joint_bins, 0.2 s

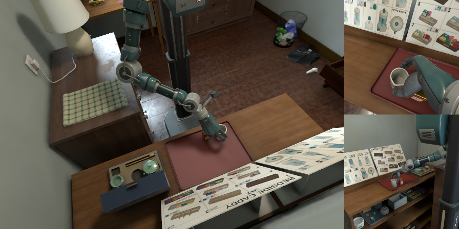R joints 19 29 -59 86 9 -31 72, 479 8 60, 0 47 -88, 100 2 0, 66, tips 15 6 125, 23 87 126, 6 88 125, -10 40 66, -22 39 60. Torso joints 900. Base. Camera 884 -289 902, -58 10 -81, 33 94 -11

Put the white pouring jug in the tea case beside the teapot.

128 128 128 128 128 128 128 161 128 131 128 128 126 128 128 125 128 128 128 128 128 128 128 128 128 128 128
